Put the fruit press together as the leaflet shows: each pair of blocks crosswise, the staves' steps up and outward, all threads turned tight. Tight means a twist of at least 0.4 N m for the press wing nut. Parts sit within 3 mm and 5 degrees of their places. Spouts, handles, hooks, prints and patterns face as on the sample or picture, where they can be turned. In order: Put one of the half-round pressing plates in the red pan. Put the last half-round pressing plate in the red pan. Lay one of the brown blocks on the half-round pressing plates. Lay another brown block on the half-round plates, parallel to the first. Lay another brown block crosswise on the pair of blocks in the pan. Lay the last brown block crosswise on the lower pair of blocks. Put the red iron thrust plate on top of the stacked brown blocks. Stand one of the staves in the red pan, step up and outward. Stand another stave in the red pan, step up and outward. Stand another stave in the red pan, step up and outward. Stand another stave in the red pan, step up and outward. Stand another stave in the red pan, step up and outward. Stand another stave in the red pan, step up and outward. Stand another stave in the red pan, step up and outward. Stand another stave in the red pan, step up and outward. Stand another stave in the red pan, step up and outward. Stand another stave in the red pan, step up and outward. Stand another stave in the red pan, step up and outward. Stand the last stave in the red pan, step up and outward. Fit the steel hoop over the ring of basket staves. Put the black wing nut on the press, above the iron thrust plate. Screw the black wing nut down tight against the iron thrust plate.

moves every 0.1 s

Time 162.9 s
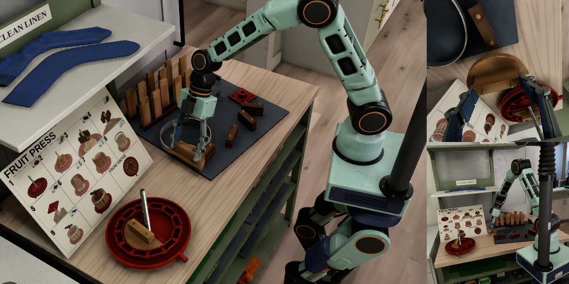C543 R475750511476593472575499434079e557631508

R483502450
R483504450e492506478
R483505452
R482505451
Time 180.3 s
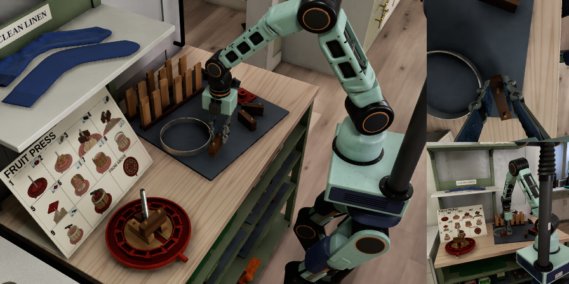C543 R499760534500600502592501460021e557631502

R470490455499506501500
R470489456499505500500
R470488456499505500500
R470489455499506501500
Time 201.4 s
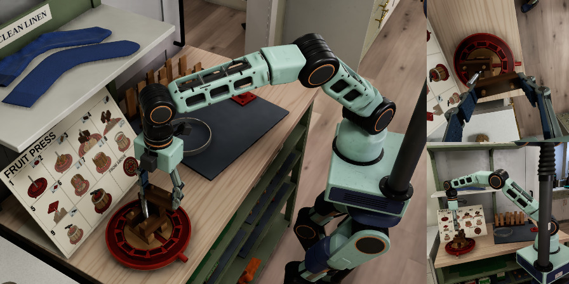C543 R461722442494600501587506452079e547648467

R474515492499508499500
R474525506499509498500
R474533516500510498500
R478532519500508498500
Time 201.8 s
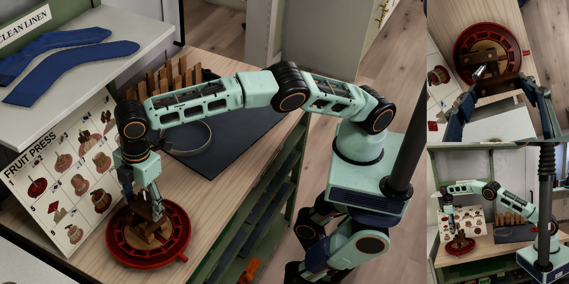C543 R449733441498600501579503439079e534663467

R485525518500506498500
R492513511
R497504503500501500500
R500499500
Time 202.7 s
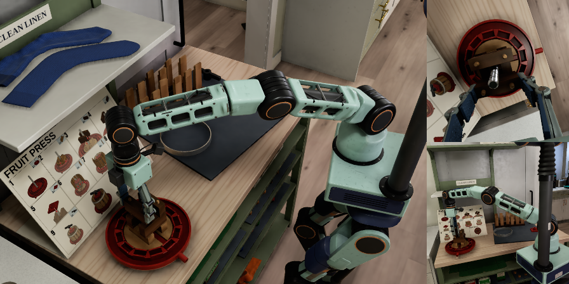C543 R445740446500600502576501435079e529669469

R500505499
R500505500
R500504500
R500504500
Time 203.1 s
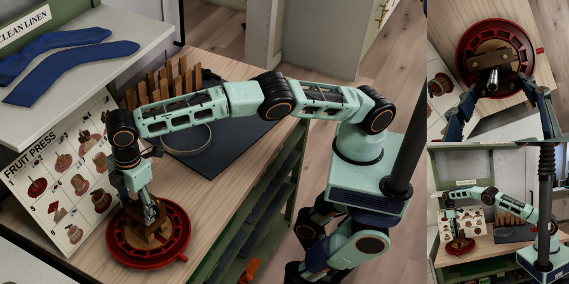C543 R444742446500600502576501435079e529670469

R500505499
R500505500
R500504500
hold
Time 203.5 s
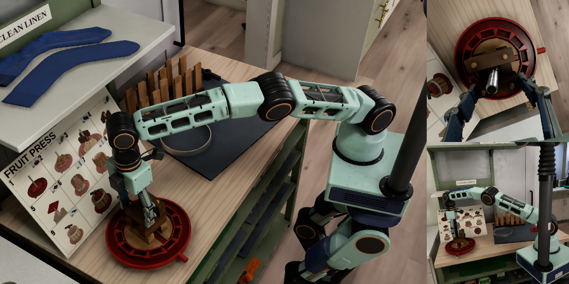C543 R444744446499600502576501435079e529670469

hold
R500501500499500500510
R500501500499500500508
R500501500500500500500
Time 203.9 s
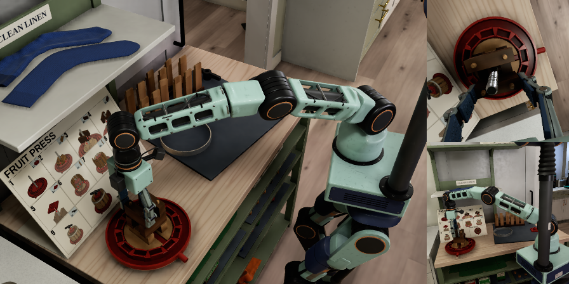C543 R444744446499600501576501435086e530669469

hold
R500494500
R500483500
R502478504
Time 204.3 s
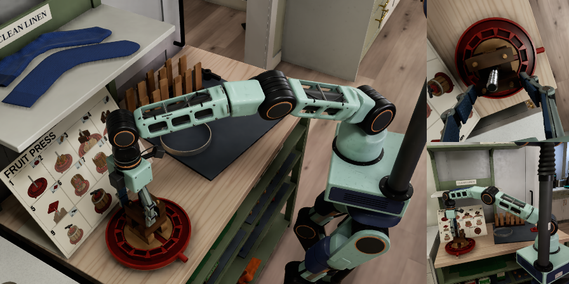C543 R444742446499600501576501435087e530669469

R506482511500501500500
R512488523500502500500
R519489536500503500500
R524491546500504500500
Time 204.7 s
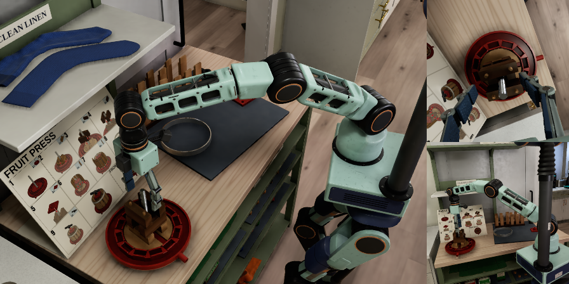C543 R450734456499600501574501433087e536656473

R524496549500504500500e525465515
R524501550500504499500
R524503549501504499500
R523505550501504499500
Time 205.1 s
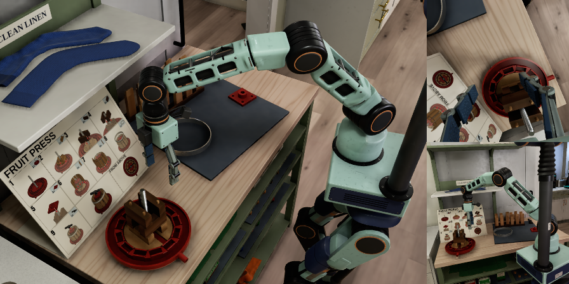C543 R459734475499600500570501429087e547642480

R523506549500504499500
R522508549501505500500
R522509549501505500500
R523509549500504499500e510490514
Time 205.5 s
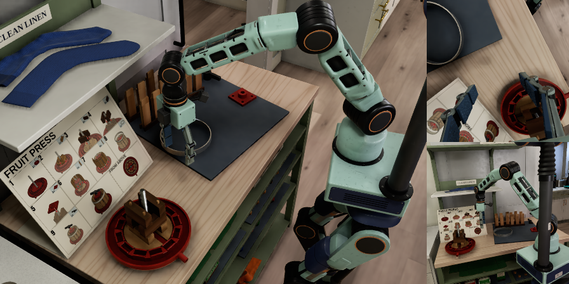C543 R471737499499600501564501423087e553635489

R522510550500504499500
R522510549501504500463
R523510549501504500500
R523511549501504499500
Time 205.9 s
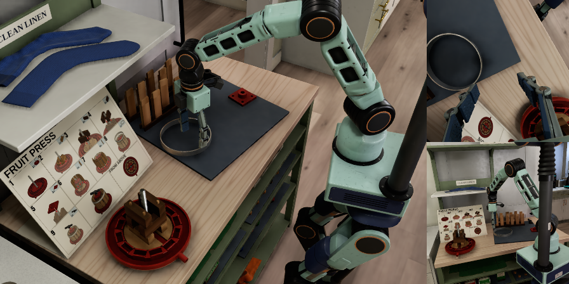C543 R482742521499600501559501420075e557632496

R522511548500504499500
R522512548500504500500
R523511549501504500500e499501514
R524511550501505499500e497502514
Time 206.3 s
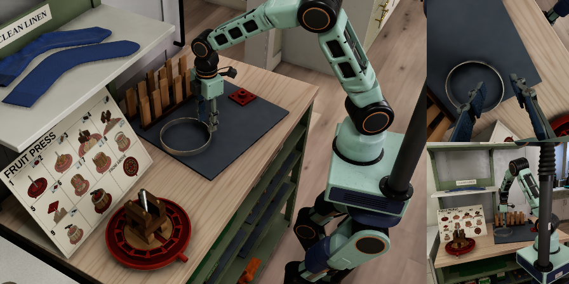C543 R493747543499600501554501416050e557631503

R523512548500505499500e495503517
R523512549500504500500
R523512548501504500500
R522511547501505500500
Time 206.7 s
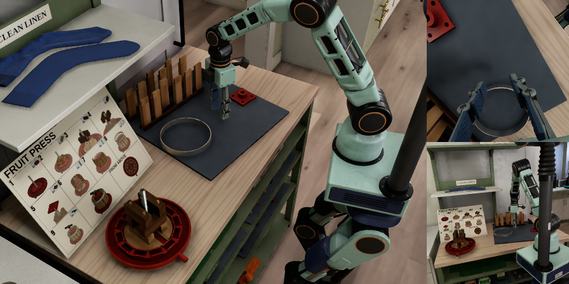C543 R502752561500600500549500413050e555633512

R522511548501505500500
R523512549500504500500
R523512550500504500500e491512526
R522512549501505500500
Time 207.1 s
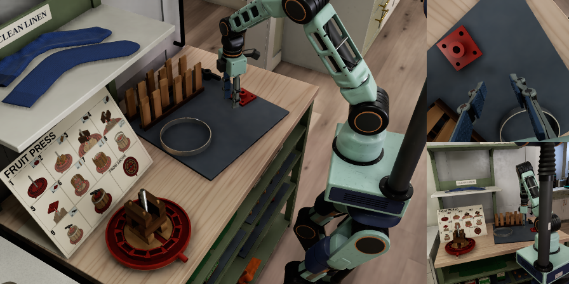C543 R514757585500600500542500409050e552637524

R523512548501505500500
R521510544501504500500
R517508537500504500500
R511506524
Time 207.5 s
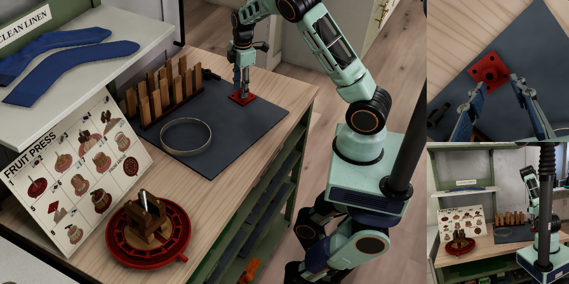C543 R524762604501600500536500407050e550643536

R505503511501501500500
hold
hold
hold
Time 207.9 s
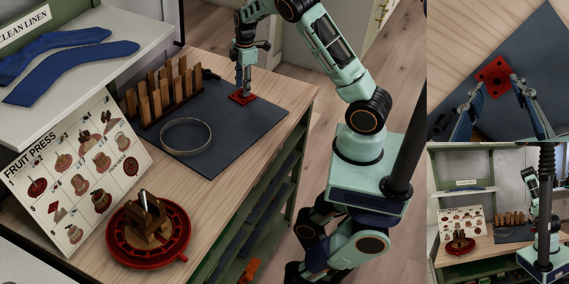C543 R525763607501600501535501406050e550644538

R500506500
R500511500
R500514500
R500512500
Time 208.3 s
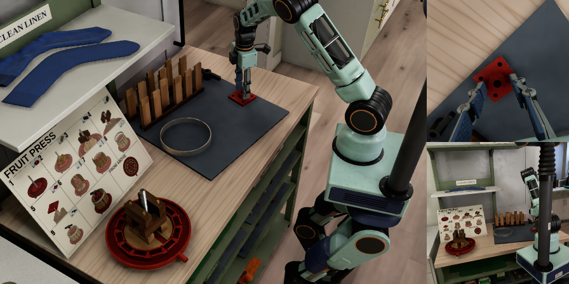C543 R525766607501600501535501406050e549646539

R500507500
R500502500501500500500
hold
R500500500500500500460
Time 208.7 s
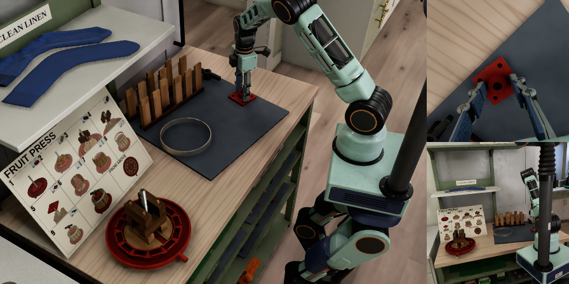C543 R525768607501600502535501406051e549646540

R500500500500500500460
R500500500500500500460
R500500500500500500460
R500500500500500500469
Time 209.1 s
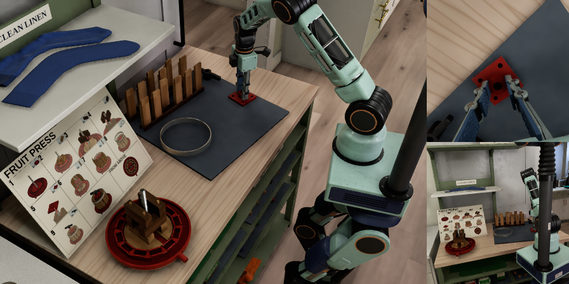C543 R525768607501600502535501406031e549646540

hold
R499499499
R497491495
R494481488
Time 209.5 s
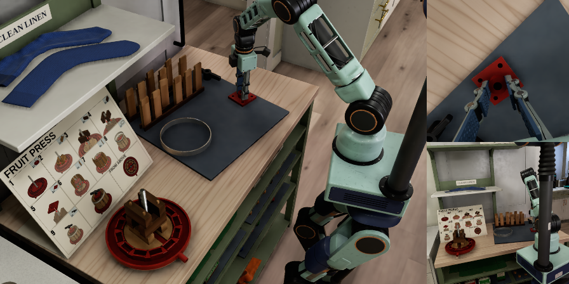C543 R524767606501600502535501406031e549645539

R489473476e504485475
R484468465500499500500
R481470457
R480474456
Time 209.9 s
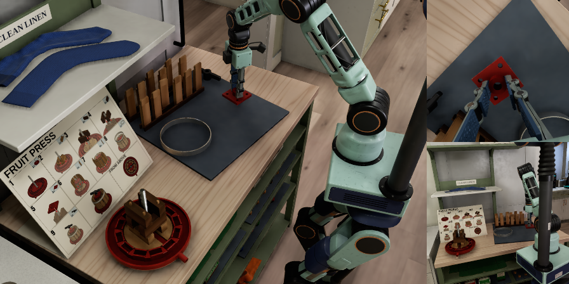C543 R518755592501600502536502407031e552638526

R479478454500499500500
R479479453
R479479452499499500500
R479480452499499500500e509492476
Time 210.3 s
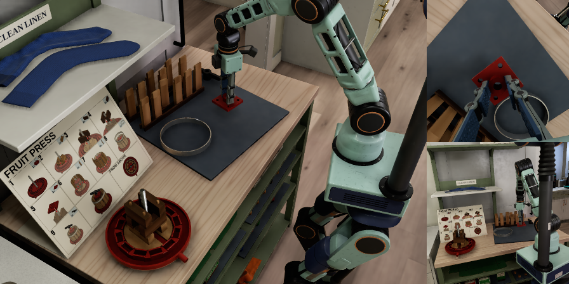C543 R508746571501600502537502407031e558631514

R479482453499499500500e508493477
R479482452499498500500
R479482452
R479483452500499501500
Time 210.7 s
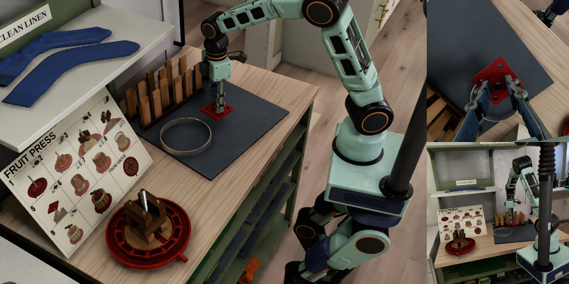C543 R498739551501600501539501408031e561629504

R479483451
R479483452499499500500
R478483452499499500500
R478484452499499501500
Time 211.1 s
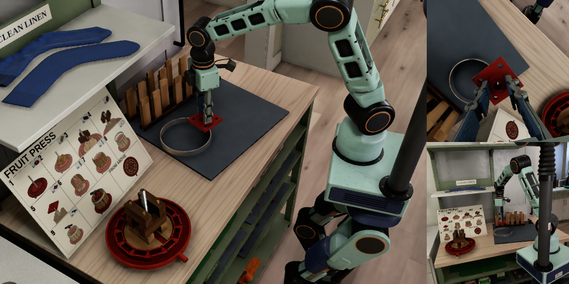C543 R488732529500600501540501408031e563628498

R478484451e496504483
R479485451499499500500
R478486451
R477485452500499501500
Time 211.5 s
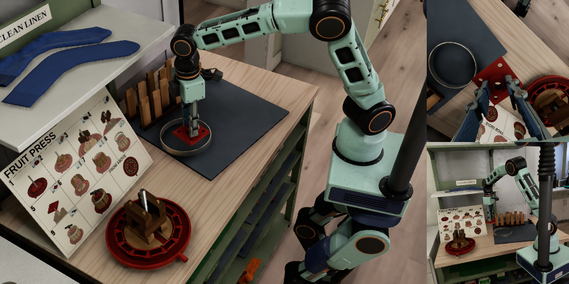C543 R477725508500600501541501409031e560631491

R478486453500499501500
R478487451499499501500
R477489451
R476489451499499500500
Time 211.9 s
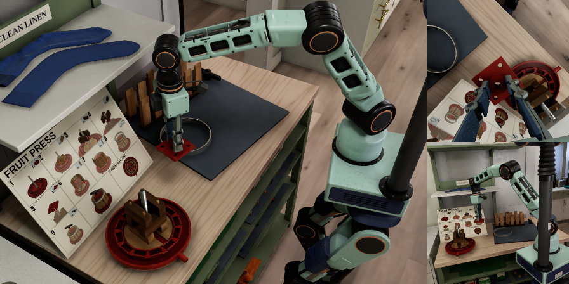C543 R468721489499600501542501409031e554636484

R476491450e479522479
R477494451500499501500
R477496452500499501500
R476498453
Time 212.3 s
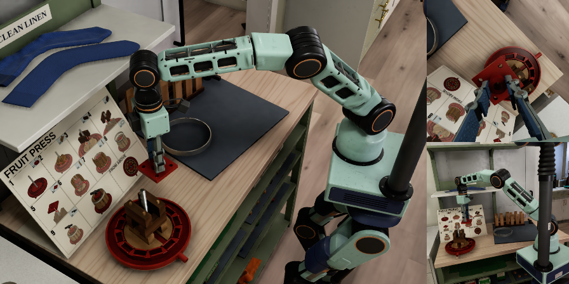C543 R456718465500600501544501410031e543647475

R478501460500499500500
R483502469
R490500483
hold
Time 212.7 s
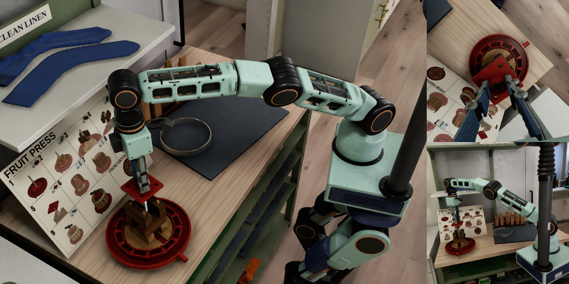C543 R449719451500600502545501410031e533662472

hold
hold
hold
hold
R501499500
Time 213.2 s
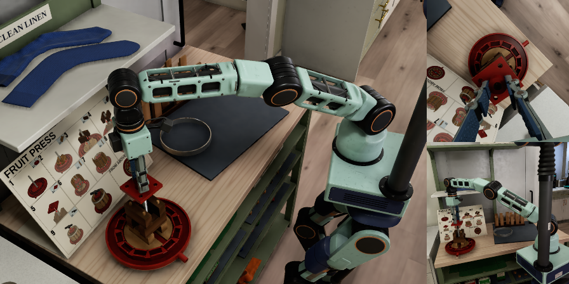C543 R448719451500600501545501410031e533661472

R501502499500499501500
R500503499
R500503499
R500504500
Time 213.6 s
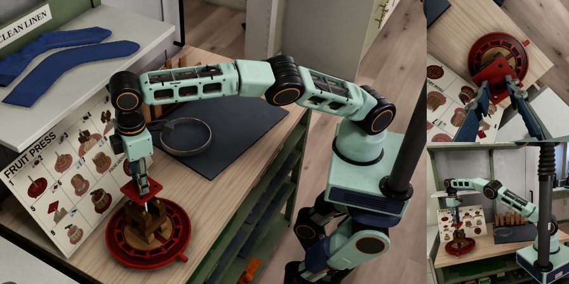C543 R448721451499600501545502411031e534660471

R501504500
R501503500
R501503500
R500504500
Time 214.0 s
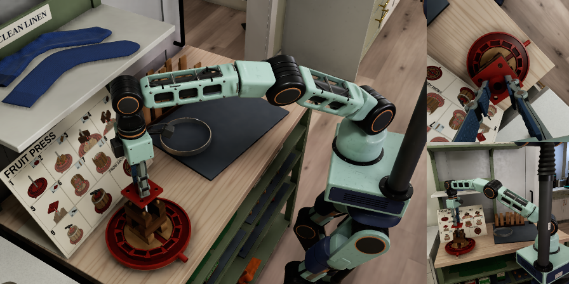C543 R449723451499600501545502411031e534660471

R500504500
R501504500
R501503500
R500503500
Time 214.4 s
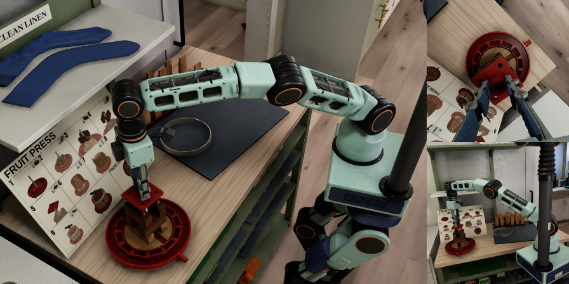C543 R449726451499600501545502411031e535660470

R500504500
R500504500
R501503500
R501503500
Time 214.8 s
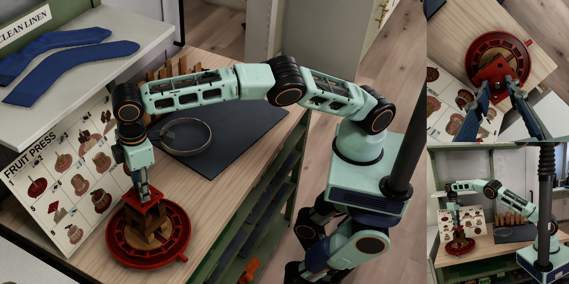C543 R449728451499600501545502411031e535660470

R500504500
R500504500
R500504500
R501503500
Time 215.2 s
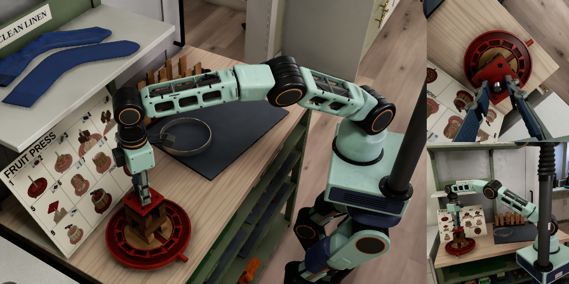C543 R448730451499600501545502411031e535660470

R501504500
R500504500
R500504500
R500503500
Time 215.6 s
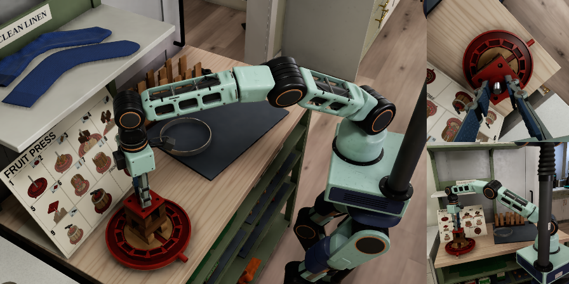C543 R448733451499600501545502411031e535660470

R501503500
R501502500
hold
R500501500
hold
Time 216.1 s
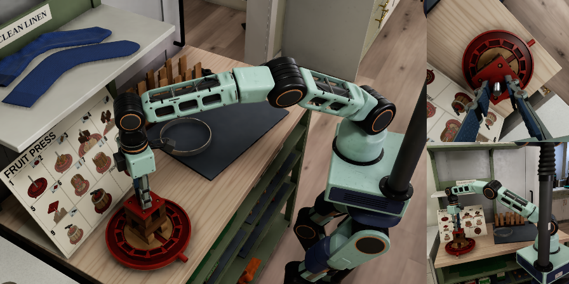C543 R449734451499600501545502411031e535660469

R500501500500500500500
hold
hold
R500499500
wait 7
R500500500500500500510
hold
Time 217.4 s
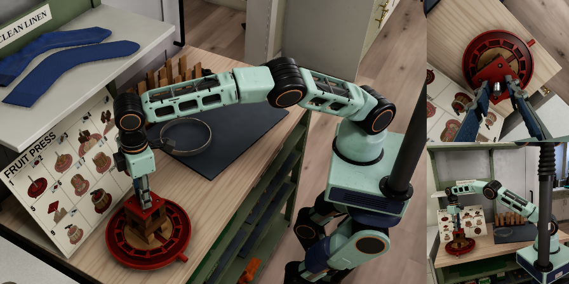C543 R449734451499600501545502411035e535660469

hold
hold
R500498500
R500490500
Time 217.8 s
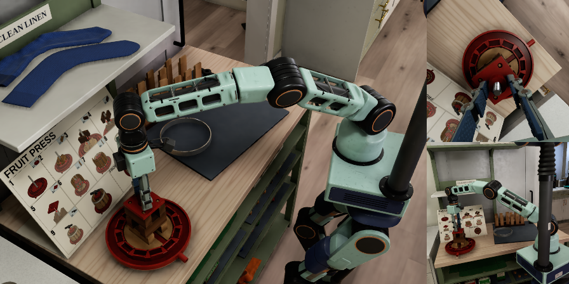C543 R449734451499600501545502411041e535661469

R502484502
R508486508499499502500
R514492517497498504500
R519498531496496506500
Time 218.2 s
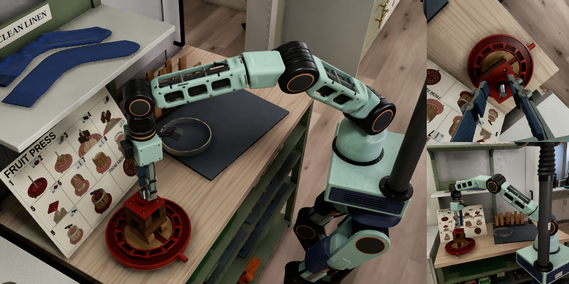C543 R453728456495600498547501412041e541652472

R520502542495495508500
R517504548495496508500
R514505551495496508500
R510506551495496508500
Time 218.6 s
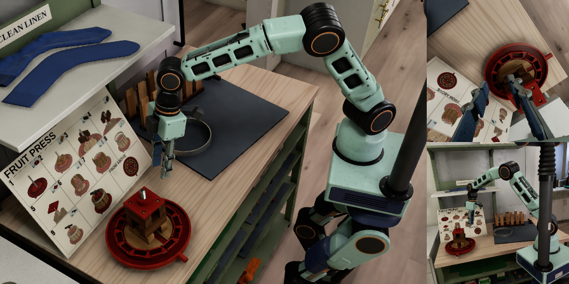C543 R459730475484598491552501415041e554635484

R508506552495496508479
R506505552495496508500e512489525
R504506551496496508500
R502505552496496508500
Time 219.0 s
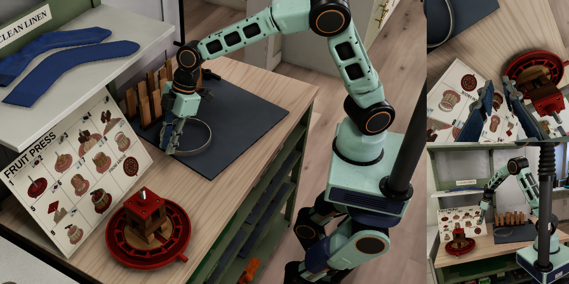C543 R463733500471594481558502419020e561629496

R501504552496496508500
R499504553496496508500
R497504553496495507500
R495504553496495507500
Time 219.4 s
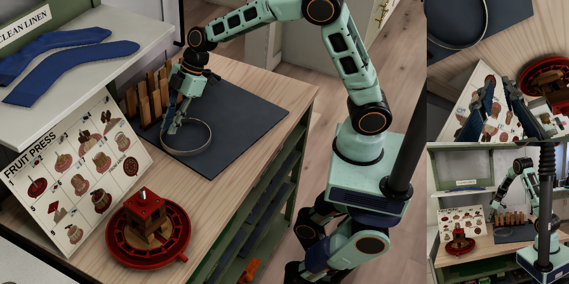C543 R463735524462588473563504422020e560630509

R492503552496495507500
R489502551496495506500
R485501550496495505500
R481502549496496503500e475526530
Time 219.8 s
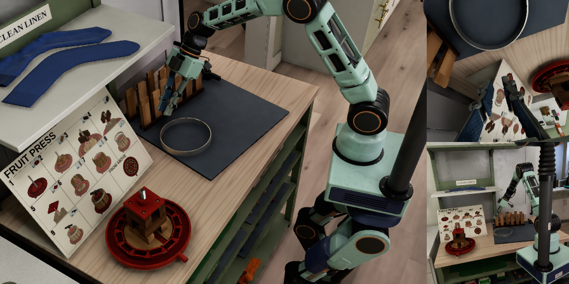C543 R459735544457584466568505427020e553637523

R477502548497496503500
R472503545497495502500
R470503542497495501500
R472503535498496500500
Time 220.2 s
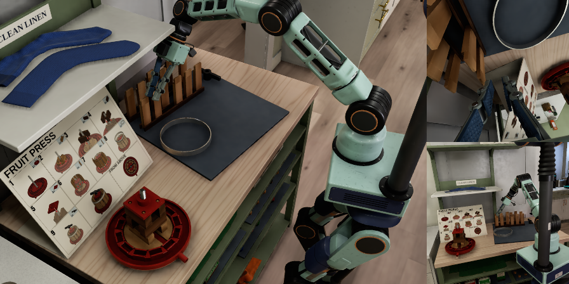C543 R448737564459581458573502432020e540654539

R479502524498498500500
R488501512
hold
R499498500
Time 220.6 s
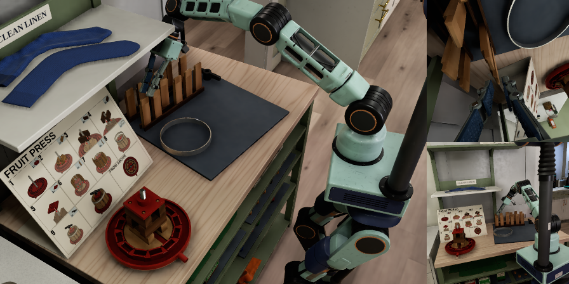C543 R442737570460581456575501434020e536666545

hold
hold
R496506496
R492512492500499500500
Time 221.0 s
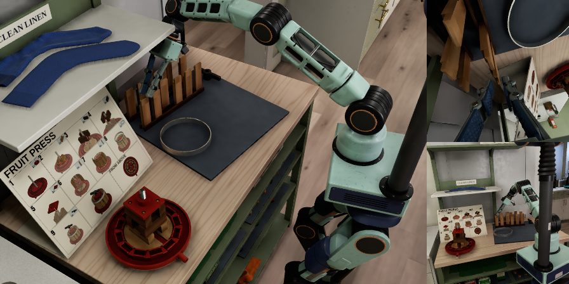C543 R441739569460580456575501434020e536666545

R491516491
R493515492
R496508495
hold
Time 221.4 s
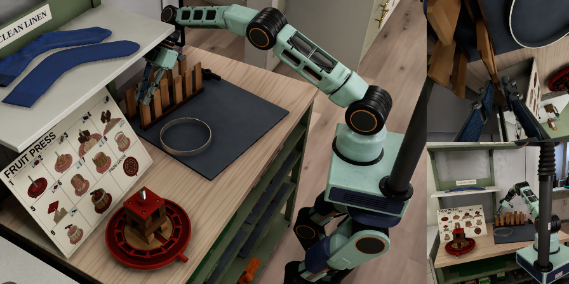C543 R438744567461580456575501434020e533669545

hold
R500500500500500500480
R500500500
hold
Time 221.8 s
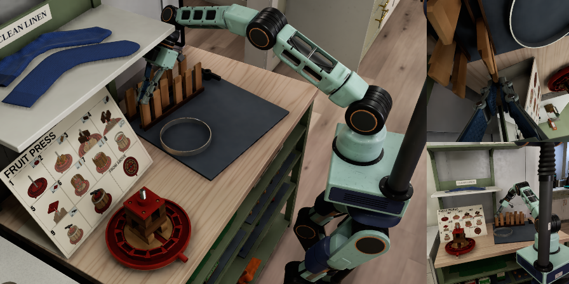C543 R438744567461580456575501434008e533669545

hold
hold
hold
R500499500
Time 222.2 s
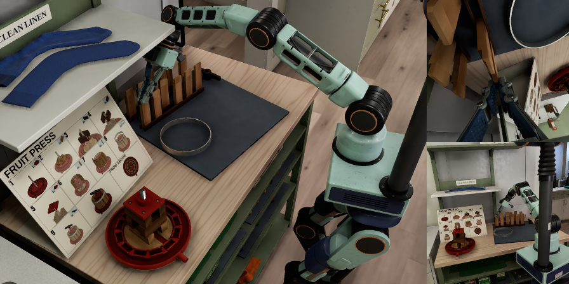C543 R438744567461580456575501434007e533669545

R500491500
R501483499
R504482495
R507486489499501501500
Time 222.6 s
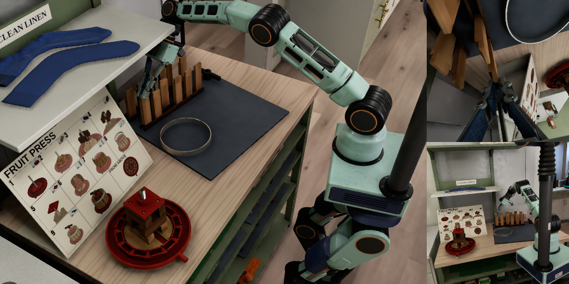C543 R439738565460580456575501434007e535665543

R513491476498501502500
R519494464497501503500e518461477
R522496457497501503500e520462475
R522498454496500503500e522466478
